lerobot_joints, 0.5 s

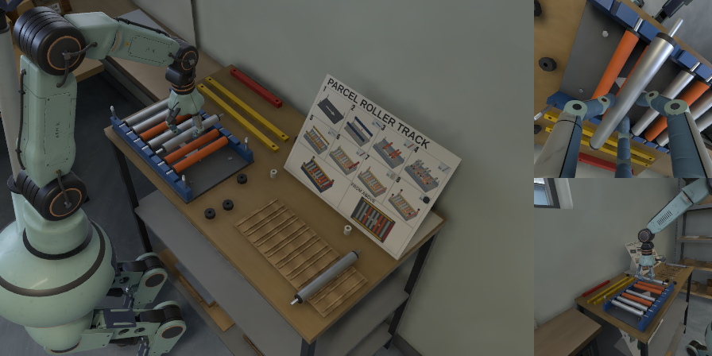R joints -21 0 118 -6 52 -82, 343 127 108, 0 -1 -100, -28 96 -1, 33, tips 0 -20 148, 22 15 146, -22 15 146. Torso joints 138. Base. Camera 83 -930 1108, 28 60 -75, 90 -43 0
{"j1.pos": -21.1, "j2.pos": -0.3, "j3.pos": 118.0, "j4.pos": -6.2, "j5.pos": 51.6, "j6.pos": -81.8, "grip.pos": 23, "thumb_x.pos": 0.0, "thumb_y.pos": -20.3, "thumb_z.pos": 147.8, "index_x.pos": 22.5, "index_y.pos": 14.7, "index_z.pos": 146.1, "middle_x.pos": -22.4, "middle_y.pos": 14.6, "middle_z.pos": 145.8, "t1.pos": 138.0, "forward.pos": 0.0, "left.pos": 0.0, "turn_left.pos": 0.0}

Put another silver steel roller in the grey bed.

{"j1.pos": -27.5, "j2.pos": 4.7, "j3.pos": 119.5, "j4.pos": -7.7, "j5.pos": 45.8, "j6.pos": -74.0, "grip.pos": 13, "thumb_x.pos": 0.0, "thumb_y.pos": -1.2, "thumb_z.pos": 139.0, "index_x.pos": 18.2, "index_y.pos": 0.1, "index_z.pos": 142.2, "middle_x.pos": -18.7, "middle_y.pos": 0.8, "middle_z.pos": 141.9, "t1.pos": 138.1, "forward.pos": 0.0, "left.pos": 0.0, "turn_left.pos": 0.0}
